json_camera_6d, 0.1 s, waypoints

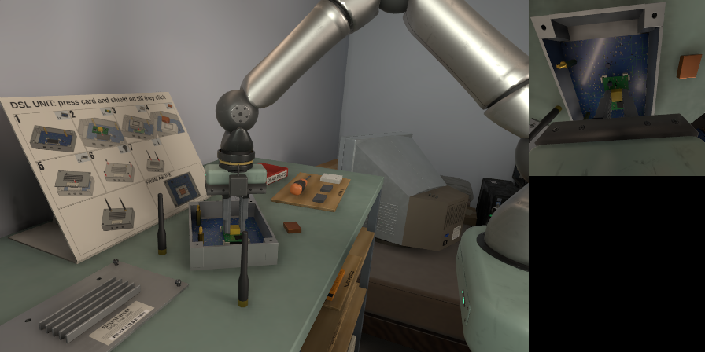R -59 98 700, -4 96 28, 98 -2 21, 19. Base. Camera 322, 4 -96 -28
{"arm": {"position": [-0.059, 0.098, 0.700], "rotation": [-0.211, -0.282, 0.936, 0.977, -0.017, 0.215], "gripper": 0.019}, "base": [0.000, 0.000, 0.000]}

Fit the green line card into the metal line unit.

{"arm": {"position": [-0.059, 0.106, 0.702], "rotation": [-0.210, -0.278, 0.937, 0.976, -0.013, 0.215], "gripper": 0.000}, "base": [0.000, -0.001, 0.000]}
